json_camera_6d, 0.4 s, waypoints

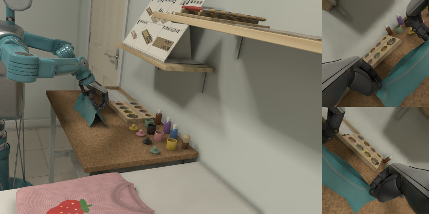R -292 2 1357, -15 94 31, 87 -3 50, 0, tips 15 43 122, 21 55 125, 4 56 124. L -380 -70 1503, -13 94 32, -87 4 -48, 0, tips 16 -41 123, 21 -54 125, 4 -52 124. Base. Camera 563, 15 -94 -32
{"right": {"position": [-0.292, 0.002, 1.357], "rotation": [-0.475, -0.345, 0.810, 0.867, -0.026, 0.497], "gripper": 0.000, "thumb": [0.015, 0.043, 0.122], "index": [0.021, 0.055, 0.125], "middle": [0.004, 0.056, 0.124]}, "left": {"position": [-0.380, -0.070, 1.503], "rotation": [0.467, 0.344, -0.815, -0.874, 0.040, -0.485], "gripper": 0.000, "thumb": [0.016, -0.041, 0.123], "index": [0.021, -0.054, 0.125], "middle": [0.004, -0.052, 0.124]}, "base": [0.000, 0.000, 0.000]}

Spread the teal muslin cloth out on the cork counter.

{"right": {"position": [-0.288, -0.021, 1.349], "rotation": [-0.475, -0.345, 0.809, 0.867, -0.026, 0.498], "gripper": 0.000, "thumb": [0.017, 0.051, 0.119], "index": [0.020, 0.046, 0.122], "middle": [0.005, 0.054, 0.123]}, "left": {"position": [-0.375, -0.094, 1.496], "rotation": [0.468, 0.348, -0.813, -0.872, 0.033, -0.488], "gripper": 0.000, "thumb": [0.017, -0.051, 0.119], "index": [0.020, -0.046, 0.121], "middle": [0.005, -0.049, 0.123]}, "base": [0.000, 0.000, 0.000]}
